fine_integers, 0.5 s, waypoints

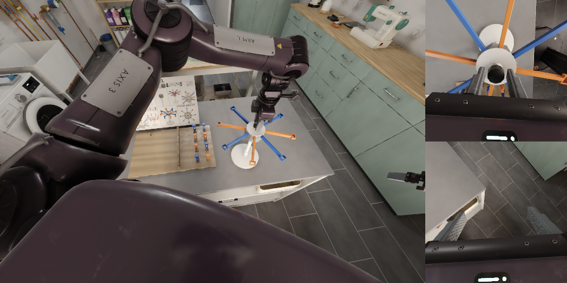R 431 -467 1224, 51 -23 -83, -12 -97 20, 110. L 541 -10 1154, 0 0 -100, -96 -28 0, 37. Base. Head 22 57. Camera 120 22 1610, 50 20 -84, 37 -93 0
43055,-46667,122368,28068,-875,7944,11000,54076,-1027,115400,25093,-18882,-44,3749,0,0,0,3776,9984

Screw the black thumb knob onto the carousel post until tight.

43066,-46664,122358,28055,-868,7943,11000,54083,-955,115401,25240,-18698,-87,2049,-4,-2,2,3805,9987
